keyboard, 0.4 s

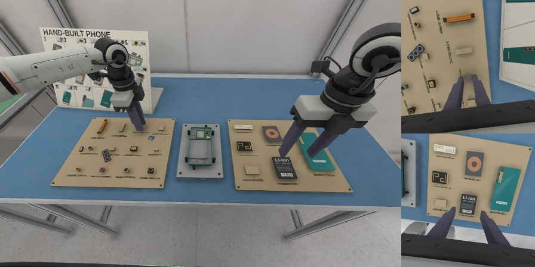R 259 360 243, -1 100 0, 100 1 -2, 66. L -223 436 415, 0 100 0, 2 0 100, 24. Base. Head 2 50. Camera 459, 0 76 65, 100 0 0

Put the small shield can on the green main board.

L> f2 x14
